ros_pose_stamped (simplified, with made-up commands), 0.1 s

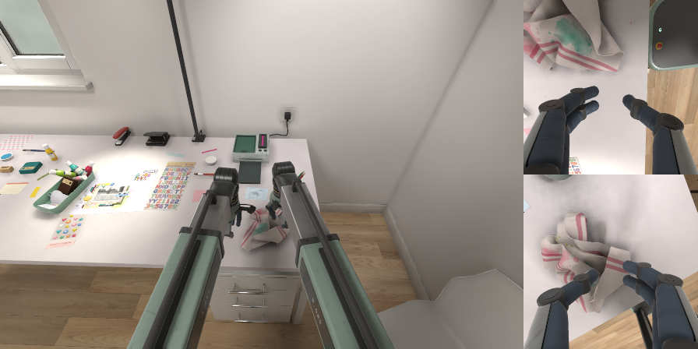R 622 -49 818, 0 0 -100, -58 -82 0, 34, tips 0 -26 146, 12 25 147, -12 25 147. L 560 120 844, 0 0 -100, -98 17 0, 33, tips 0 26 146, 12 -25 147, -12 -24 147. Camera 44 3 1574, 74 2 -67, 3 -100 0
right_pose: {position: {x: 0.6221, y: -0.0491, z: 0.8181}, orientation: {x: 0.953, y: -0.302, z: -0.001, w: 0.001}}
right_gripper: {position: 0.0343}
right_thumb: {thumb_x: 0.0000, thumb_y: -0.0265, thumb_z: 0.1457}
right_index: {index_x: 0.0115, index_y: 0.0249, index_z: 0.1467}
right_middle: {middle_x: -0.0115, middle_y: 0.0249, middle_z: 0.1467}
left_pose: {position: {x: 0.5603, y: 0.1196, z: 0.8439}, orientation: {x: 0.643, y: -0.766, z: 0.001, w: 0.000}}
left_gripper: {position: 0.0334}
left_thumb: {thumb_x: 0.0000, thumb_y: 0.0259, thumb_z: 0.1458}
left_index: {index_x: 0.0115, index_y: -0.0248, index_z: 0.1466}
left_middle: {middle_x: -0.0115, middle_y: -0.0244, middle_z: 0.1468}

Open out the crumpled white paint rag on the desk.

right_pose: {position: {x: 0.6187, y: -0.0498, z: 0.7892}, orientation: {x: 0.955, y: -0.298, z: 0.000, w: 0.006}}
right_gripper: {position: 0.0346}
right_thumb: {thumb_x: 0.0000, thumb_y: -0.0268, thumb_z: 0.1458}
right_index: {index_x: 0.0115, index_y: 0.0253, index_z: 0.1468}
right_middle: {middle_x: -0.0115, middle_y: 0.0253, middle_z: 0.1468}
left_thumb: {thumb_x: 0.0000, thumb_y: 0.0257, thumb_z: 0.1461}
left_index: {index_x: 0.0115, index_y: -0.0248, index_z: 0.1469}
left_middle: {middle_x: -0.0115, middle_y: -0.0248, middle_z: 0.1469}
